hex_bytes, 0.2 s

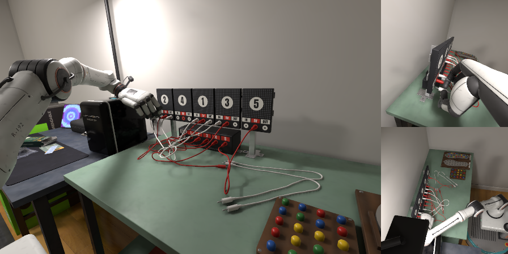R -177 198 866, 41 89 20, 76 -21 -61, 0, tips 24 53 155, 27 78 157, 9 64 89, -15 61 79, -32 60 72. Base. Camera 1097, -2 28 96, 100 6 0

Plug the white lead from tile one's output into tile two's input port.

81D7FE81483C7F880CFF4800800800800800800800800800800800800800800800800800800
